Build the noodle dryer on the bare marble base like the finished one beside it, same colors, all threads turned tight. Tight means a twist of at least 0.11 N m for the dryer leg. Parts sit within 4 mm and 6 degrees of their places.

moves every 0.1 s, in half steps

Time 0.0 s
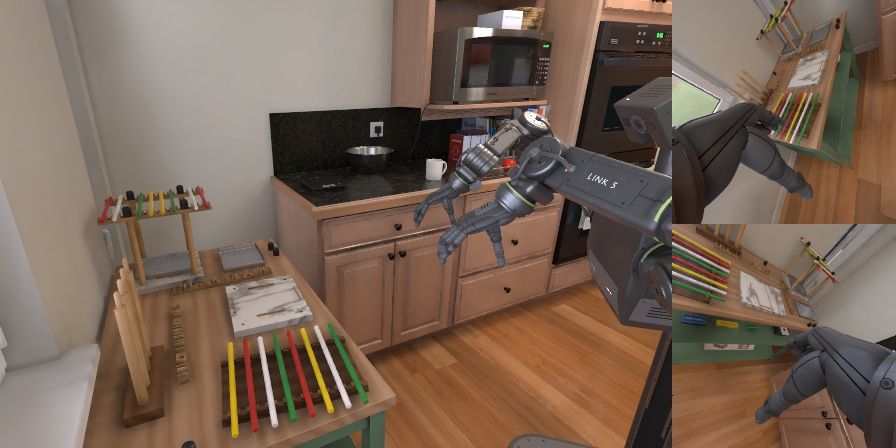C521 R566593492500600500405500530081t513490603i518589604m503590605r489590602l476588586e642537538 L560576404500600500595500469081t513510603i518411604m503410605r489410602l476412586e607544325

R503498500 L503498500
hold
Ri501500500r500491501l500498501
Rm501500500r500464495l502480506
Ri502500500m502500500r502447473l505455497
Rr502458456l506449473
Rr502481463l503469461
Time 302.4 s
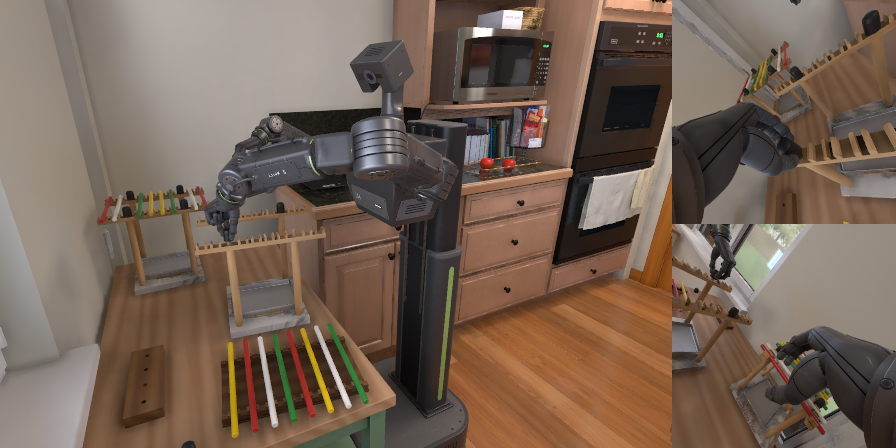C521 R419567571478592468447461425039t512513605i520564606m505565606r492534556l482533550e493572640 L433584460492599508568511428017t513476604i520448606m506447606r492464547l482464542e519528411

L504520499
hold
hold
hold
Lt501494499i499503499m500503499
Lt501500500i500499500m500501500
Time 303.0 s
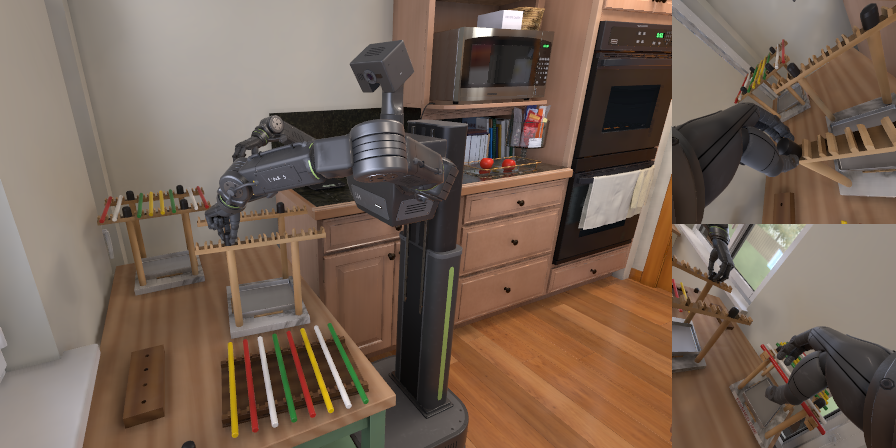C521 R419567571478592468447461425039t512513605i520564606m505565606r492534556l482533550e493572640 L433587460492599508568511428017t512477604i520448606m506447606r492464547l482464542e518529411

L502496499t500501500m500499500
L502494499t500501500i500498500m500498500
L504480499t500501500i500498500m500498500
L504462499t500502500i500497500m500497500
L504434499t500508500i500490500m500491500r500500502l500501503
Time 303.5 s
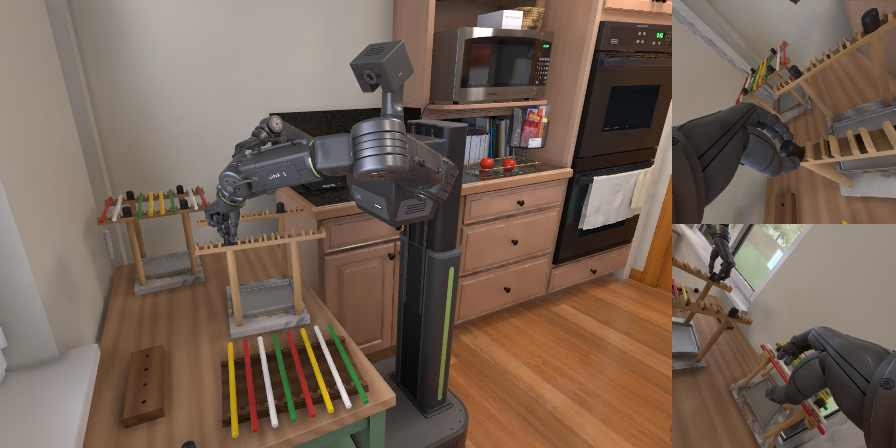C521 R419567571478592468447461425039t512513605i520564606m505565606r492534556l482533550e493572640 L433584460492599508568511428022t512479605i520445606m506444606r492464547l482464542e519528411

L502418499i500490500r500501503
L503422500t500505500r500501506l501502505
L503440500r500501505l500501502
L504466499m500499499l501502503
L503484497
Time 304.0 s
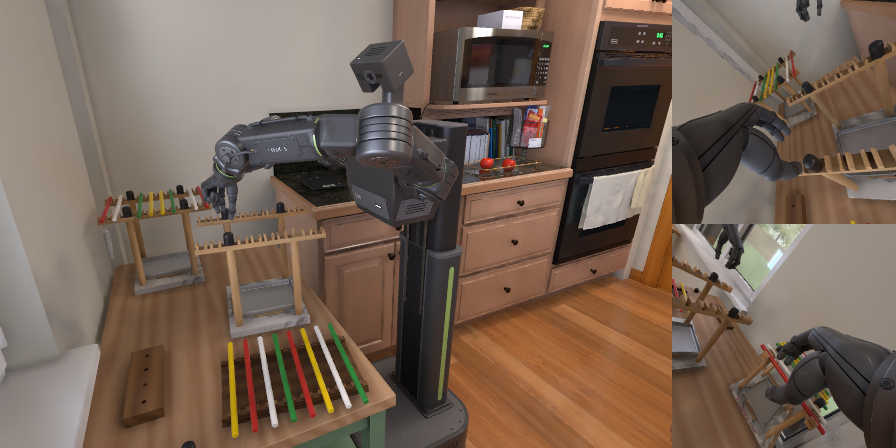C521 R419567571478592468447461425039t512513605i520564606m505565606r492534556l482533550e493572640 L433570460492599508568511428038t512486605i520435606m506436606r492466553l482467547e521523413

Lr500500502
Ll500500501
hold
B500500499
Ll500499501 B498503490
B495507474
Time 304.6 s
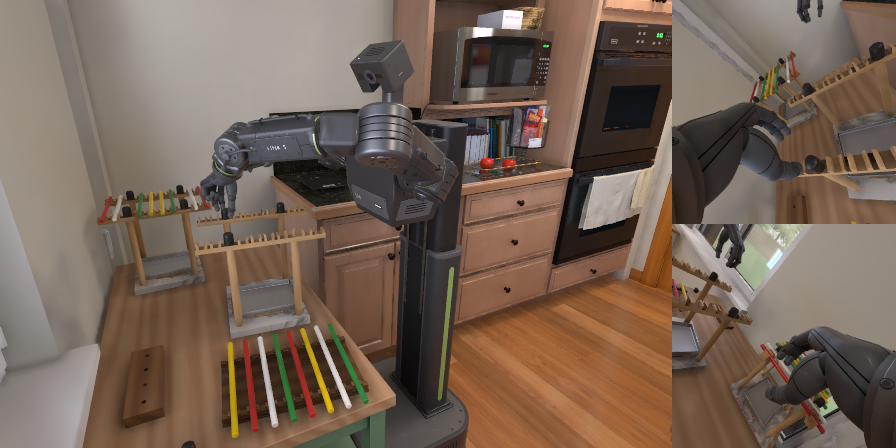C521 R419567572478592468447461425039t512513605i520564606m505565606r492534556l482533550e495572640 L433569460492599508568511428039t512486605i520435606m506435605r492466555l482468549e520522413

B491513455
B489516443
B487518437
B488518438
B489516445
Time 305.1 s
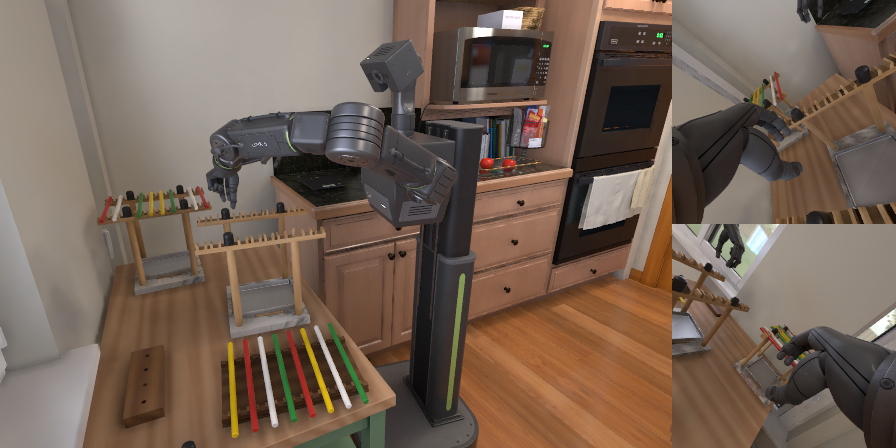C521 R440567592471592474432461437039t512513605i520564606m505565606r492534556l482533550e527572643 L431569479494599510552511415039t512486605i520435606m506435605r492466555l482467550e507522416

B492511459
B496506478
hold
hold
hold
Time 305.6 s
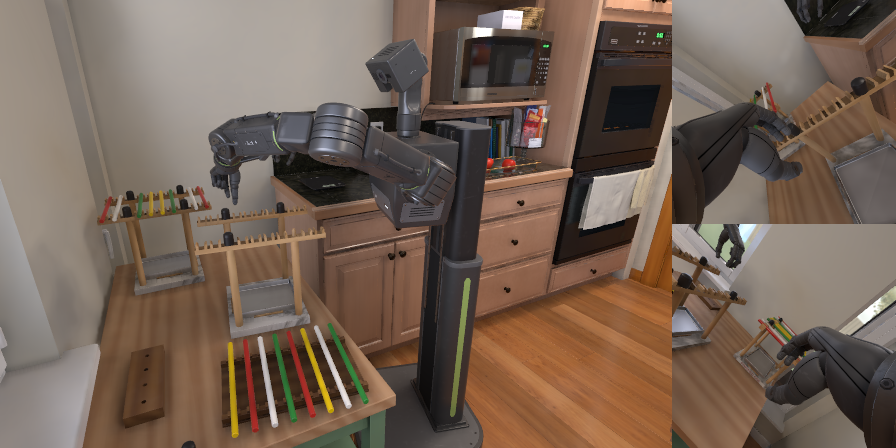C521 R448567598470592476428461443039t512513605i520564606m505565606r492534556l482533550e539572643 L430569487495599510545511412039t512486605i520435606m506435605r492466555l482467550e501523418

hold
L507496499498500501500
L504498499
hold
hold
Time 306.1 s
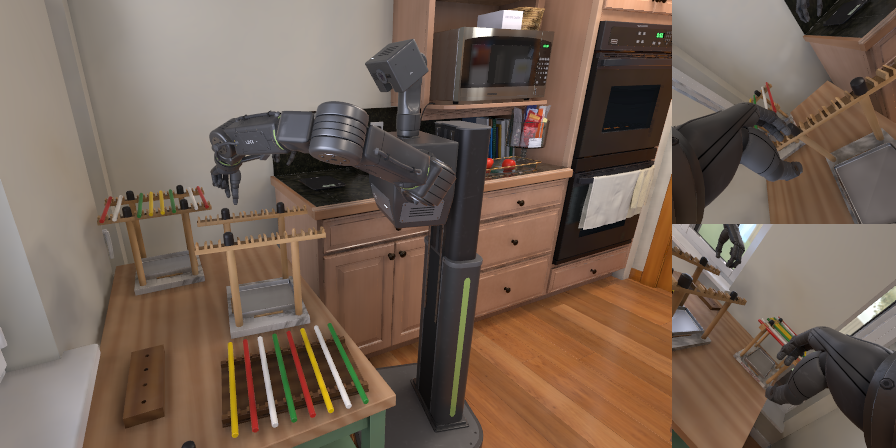C521 R448567598470592476428461443039t512513605i520564606m505565606r492534556l482533550e539572643 L431569487495599509545511412039t512486605i520435606m506435605r492466555l482467550e501522418

hold
hold
L503498495
L498496476497494503500
L490494451494486502500
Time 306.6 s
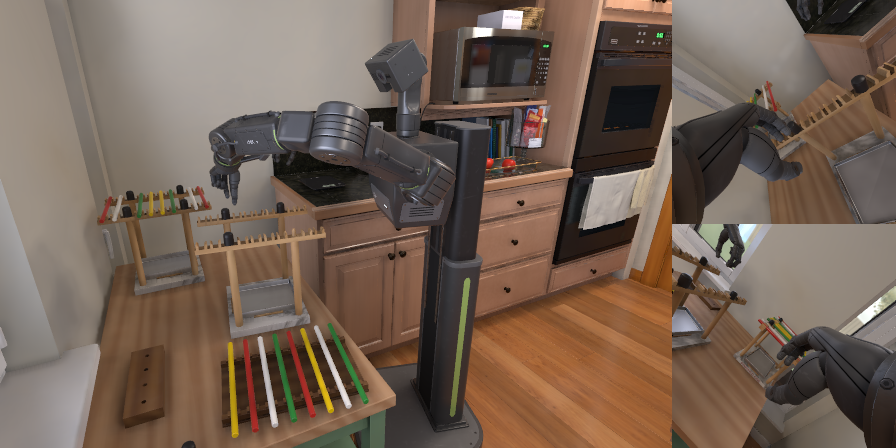C521 R448567598470592476428461443039t512513605i520564606m505565606r492534556l482533550e539572643 L430569485494599508547510412039t512486605i520435606m506435605r492466555l482467550e502522418

L482488413488476505500
L479484382484466506500
L480478359481460506500
L486476347481456506500
L492476342481454506500
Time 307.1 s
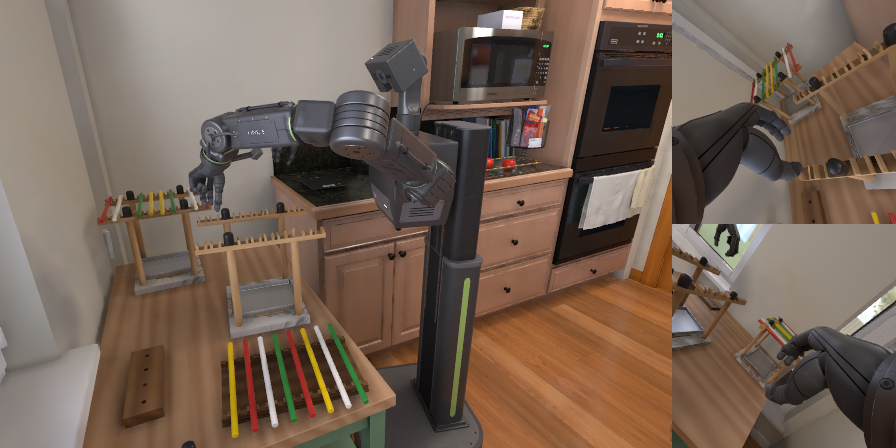C521 R448567598470592476428461443039t512513605i520564606m505565606r492534556l482533550e539572643 L425566458490599495568503427039t512486605i520435606m506435605r492466555l482467550e510518412

L500476340482454507500
L509476340484454506500
L516476340487454506500
L525478340488452505500
L533480341488452505500
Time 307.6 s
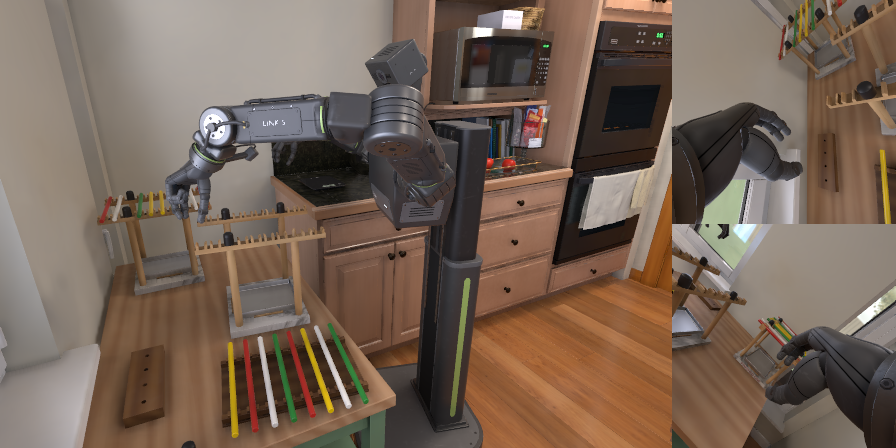C521 R448567598470592476428461443039t512513605i520564606m505565606r492534556l482533550e539572643 L428561423490598482589500455039t512486605i520435606m506435605r492466555l482467550e523516405

L541482344491452505500
L547486348494452505500
L552490351497452505500
L557496354498452507500e559514476
L564504356501452507500
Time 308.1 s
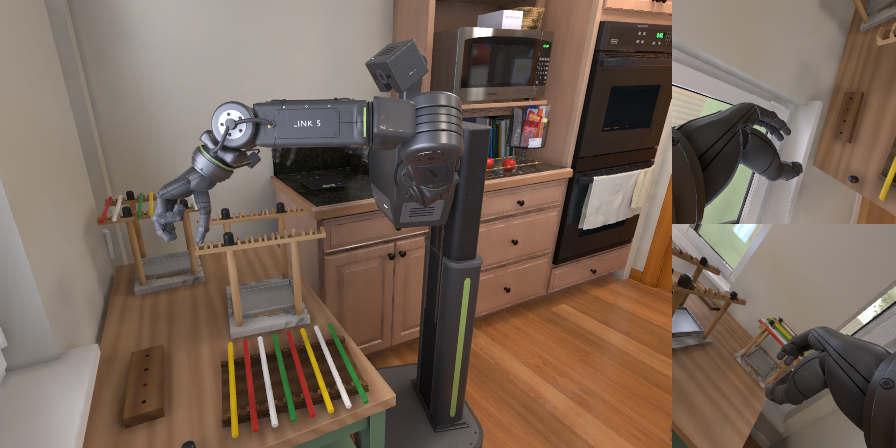C521 R448567598470592476428461443039t512513605i520564606m505565606r492534556l482533550e539572643 L438559390494597476599504489039t512486605i520435606m506435605r492466555l482467550e537519398

L570512362501452507500
L575520366505452506500
L577530372505450506500
L580542377509450508500
L580554385511450507500
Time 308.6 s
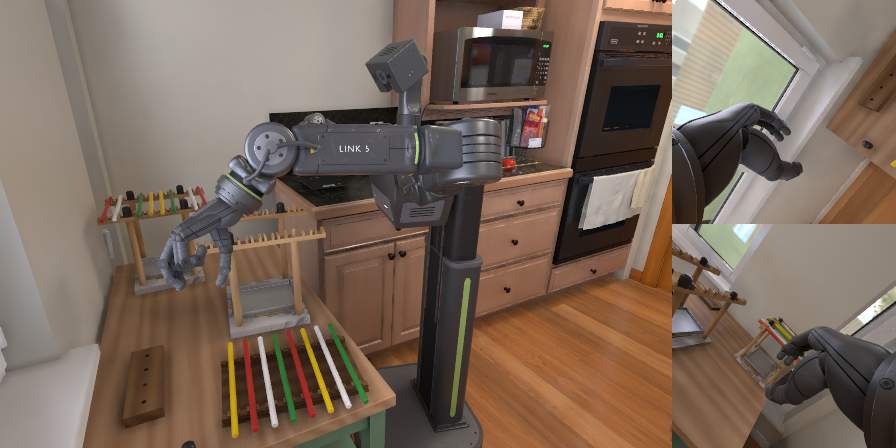C521 R448567598470592476428461443039t512513605i520564606m505565606r492534556l482533550e539572643 L454565361496598480596509526039t512486605i520435606m506435605r492466555l482467550e550527393

L580568393514450507500
L576582404515450508500
L568598419518450509500
L560612431521452509500e528594487
L554630446516454500500e518572493
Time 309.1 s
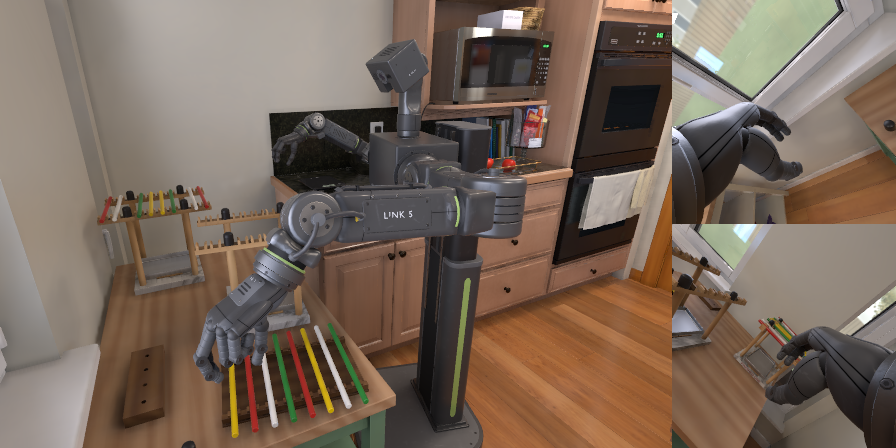C521 R448567598470592476428461443039t512513605i520564606m505565606r492534556l482533550e539572643 L469585343496600492580508560039t512486605i520435606m506435605r492466555l482467550e559546388

L549646459512456492500
L520652486513458497500
L483650514519462507500
L447640542519466513500
L425630561515474511500
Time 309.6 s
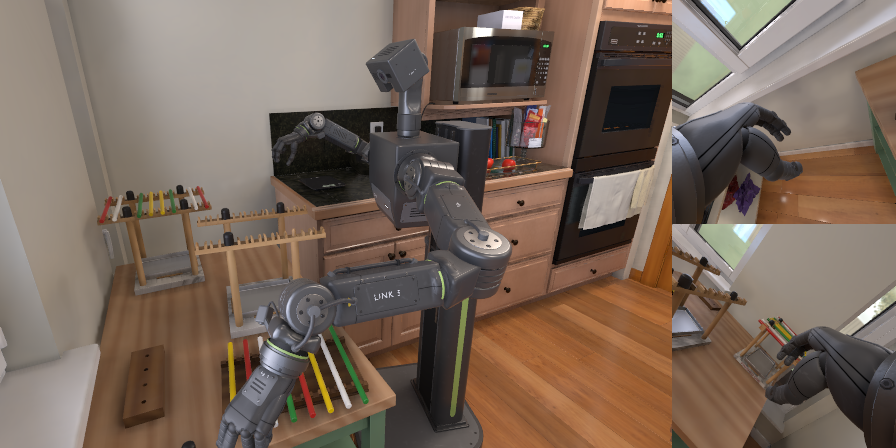C521 R448567598470592476428461443039t512513605i520564606m505565606r492534556l482533550e539572643 L470614342495600503561500579039t512486605i520435606m506435605r492466555l482467550e556570389

L413610574507480505500
L404590581498488501500
L398562584489494499500
L394540585482500500500
L394516582476506502500
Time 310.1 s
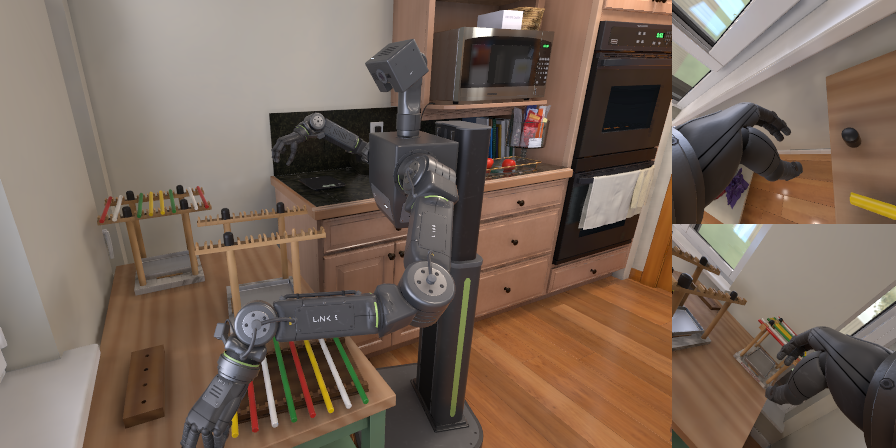C521 R448567598470592476428461443039t512513605i520564606m505565606r492534556l482533550e539572643 L448633359494600501553503584039t512486605i520435606m506435605r492466555l482467550e537590397

L399500575474508504500
L426508555479506502500
L459526532487504503500
L486530512
hold
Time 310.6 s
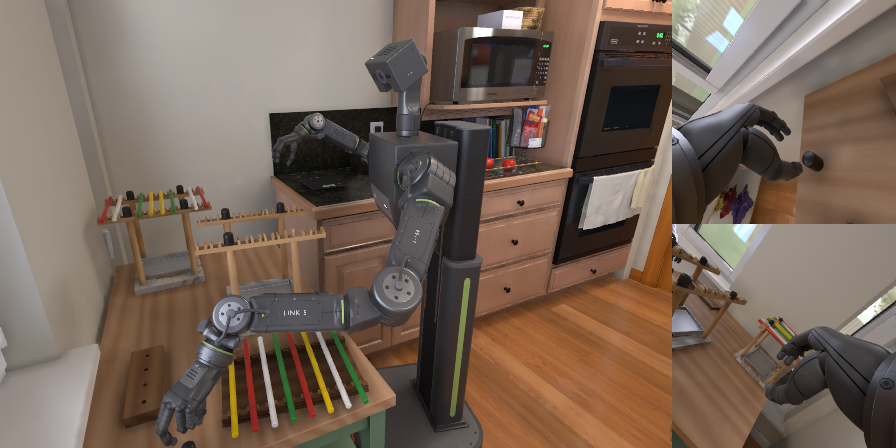C521 R448567598470592476428461443039t512513605i520564606m505565606r492534556l482533550e539572643 L433637369492599488557515581039t512486605i520435606m506435605r492466555l482467550e526596405

hold
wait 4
L501498502
hold
hold
L501514502
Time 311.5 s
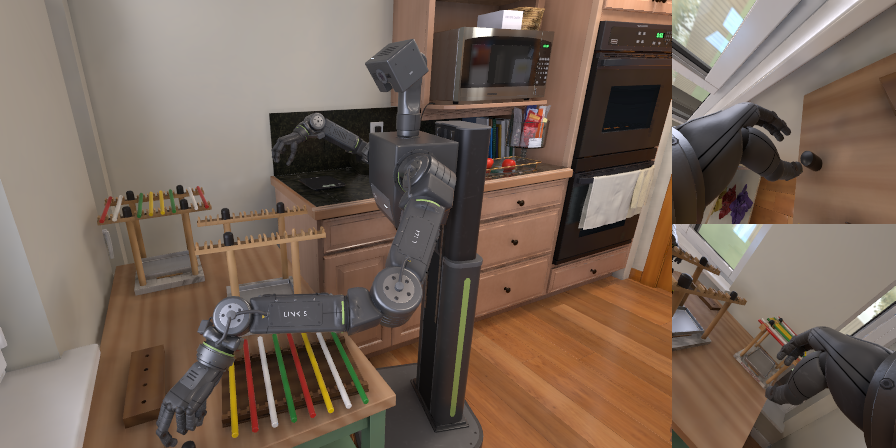C521 R448567598470592476428461443039t512513605i520564606m505565606r492534556l482533550e539572643 L433638369491599488557515581039t512486605i520435606m506435605r492466555l482467550e526596405

L501530502
L501546502
L502550499
L503548500
L501542502
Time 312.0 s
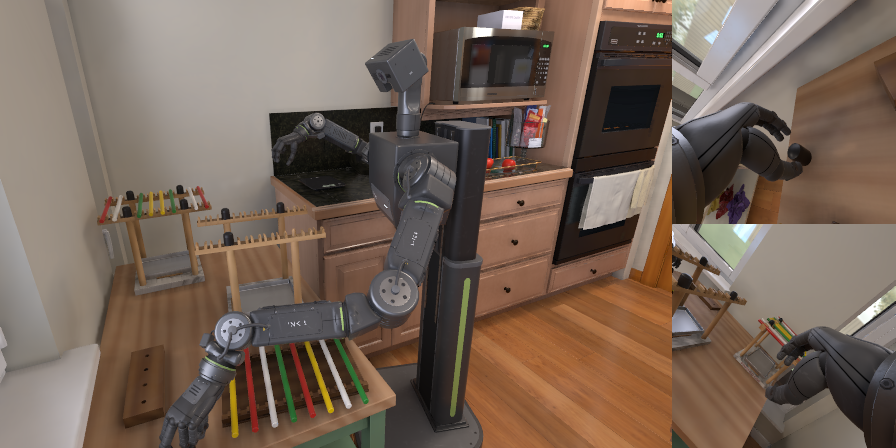C521 R448567598470592476428461443039t512513605i520564606m505565606r492534556l482533550e539572643 L433646370492599488557515581039t512486605i520435606m506435605r492466555l482467550e525599407

L501526502
hold
hold
hold
L502500499t500497500i499504500m500502500
Lt500495500i499506500m500505500
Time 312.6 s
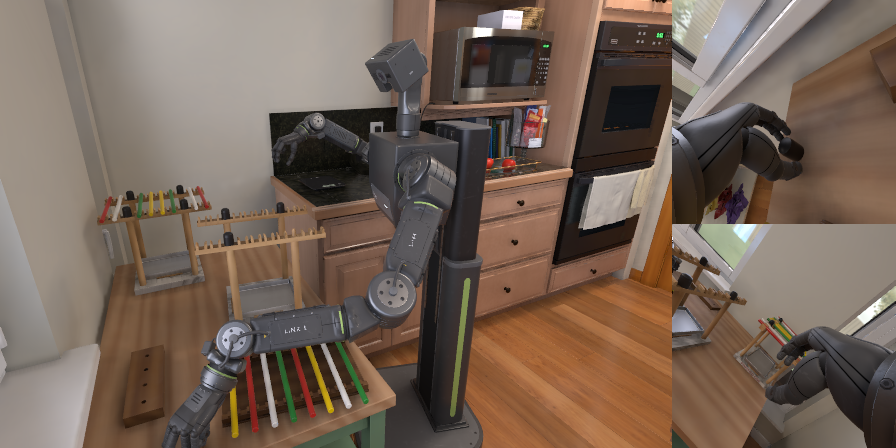C521 R448567598470592476428461443039t512513605i520564606m505565606r492534556l482533550e539572643 L433650370491599488557515581038t512486605i520436606m506436605r492466555l482467550e524600409

Lt500495500i500506500
Lt500495500i500506500m500505500
Lt500496500i500506500m500505500
Lt500496500i500506500m500505500
Lt500495500i500506500m500505500
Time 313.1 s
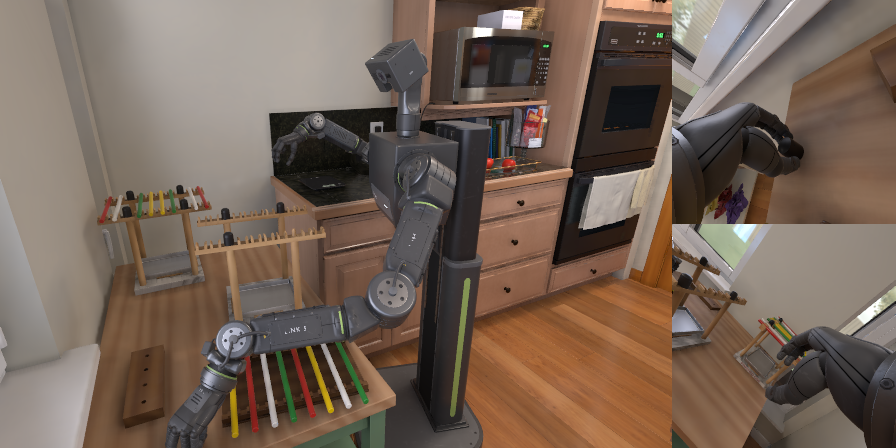C521 R448567598470592476428461443039t512513605i520564606m505565606r492534556l482533550e539572643 L433650370491599488557515581022t512479605i520445606m506444605r492466555l482467550e524600409

Lt500497500i500503500m500505501
Lt500500499i500501499m500505500
L503496500t501497499i500504499m500501499
L504482502500502500500t501491498i499506498m499501498r500500499l500500499
L505462506500506500500t501486497i499507498m499503498r500500497l500500498e513484481
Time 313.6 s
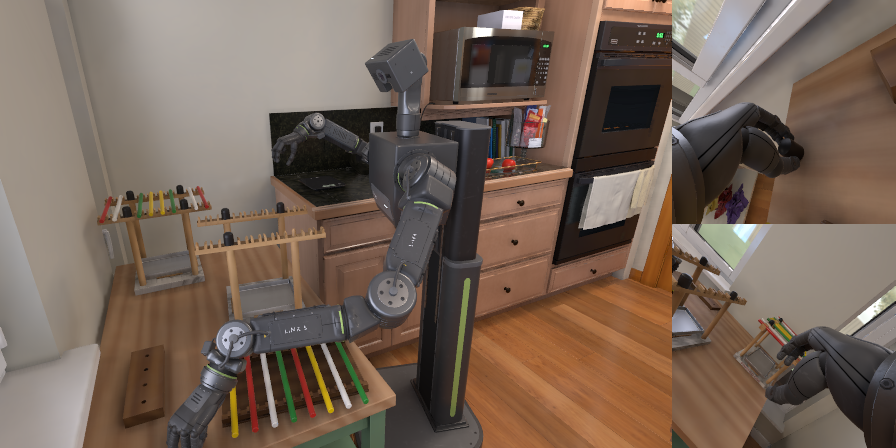C521 R448567598470592476428461443039t512513605i520564606m505565606r492534556l482533550e539572643 L433649370491599488557515581019t512479605i520448606m506447605r492466555l482467550e525600408

L512438527500518500500
L520422548500530500500i499507498m500504499l501500498
L532410578500546500500t502487497r500500498l501500498
L539406598500560500500i498508498m500505499r500500498
L545408612502572499500m500505498r500500498l500500498
